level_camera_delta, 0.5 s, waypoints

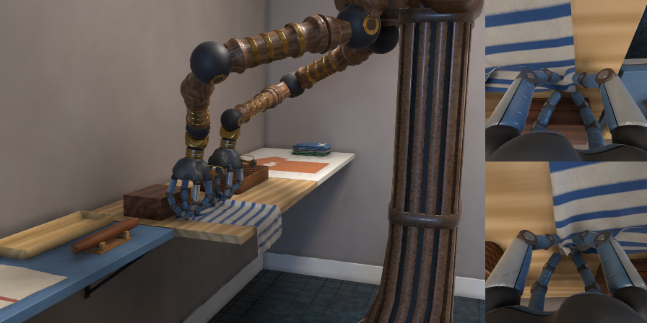R -74 458 2111, -13 99 5, -93 -10 -36, 41, tips 0 -30 179, 30 0 179, 0 31 179, -31 0 179. L -177 460 1880, -13 99 7, 35 12 -93, 41, tips 0 30 179, 30 0 179, 0 -30 179, -30 0 179. Base. Camera 494, 0 16 99, 100 -1 0

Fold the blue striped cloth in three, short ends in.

R566473488498497493499t500500500i500500500m500499500r500500500 L569471480496497493499t500500500i500500500m500500500r500500500 B500500500
